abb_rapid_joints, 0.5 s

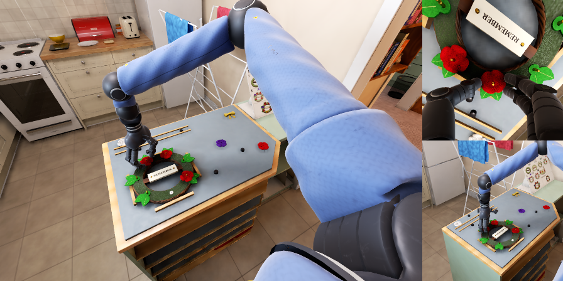R joints 104 22 -116 101 -67 8 49, 757 -50 60, 1 0 -100, -49 87 0, 45, tips 0 -34 176, 15 33 177, -15 34 178. Torso joints 660. Base. Camera 130 -44 682, 64 -35 -68, -48 -88 0
MoveAbsJ [104.0,21.9,-116.3,100.9,-67.2,8.3,48.5], vmax, fine, tool0;
g_MoveTo 45.1;
Set_thumb [0.0,-34.2,176.2];
Set_index [15.2,33.0,177.5];
Set_middle [-15.2,33.9,177.7];
Set_torso [660.5];
Set_base [0.0,0.0,0.0];

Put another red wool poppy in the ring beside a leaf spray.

MoveAbsJ [105.2,23.0,-115.7,102.0,-68.1,9.0,48.0], vmax, fine, tool0;
g_MoveTo 63.0;
Set_thumb [0.0,-44.5,176.4];
Set_index [15.2,42.9,177.6];
Set_middle [-15.2,42.8,177.9];
